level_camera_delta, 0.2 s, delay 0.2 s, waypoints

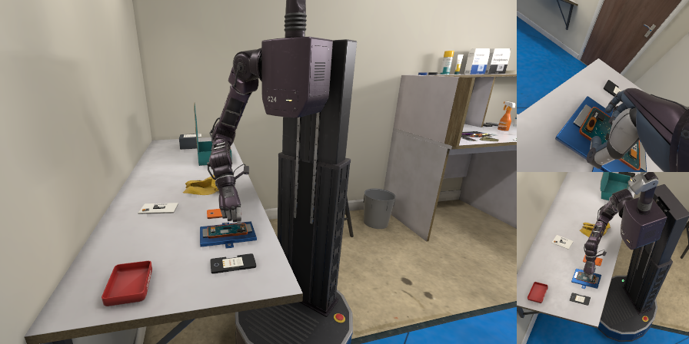R -67 458 796, 16 99 3, 19 0 -98, 29, tips 13 10 91, 13 68 92, 6 36 62, -8 34 56, -18 33 50. Base. Camera 1257, 0 34 94, 100 1 0

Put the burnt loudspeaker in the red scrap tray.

R510516490500500500501t500499500i500501500m500500500r500500500l500500500 B500500500
